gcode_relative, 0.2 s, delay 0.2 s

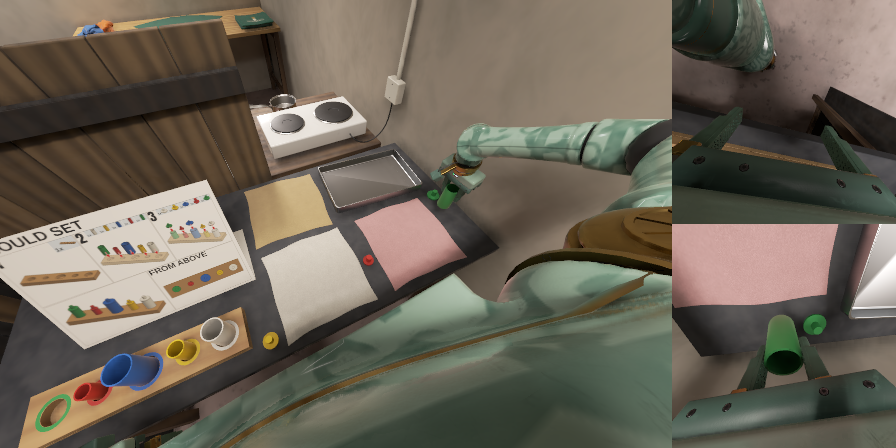R 378 -588 94, 3 -20 -98, 100 8 2, 41. L 171 327 65, 0 0 -100, 1 100 0, 110. Base. Head -28 55. Camera 115 -34 627, 50 -26 -82, -46 -89 0

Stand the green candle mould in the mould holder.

T1 G91 G1 X6.6 Y45.3 Z9.8 A-0.2 B0.0 C5.2 S35.6
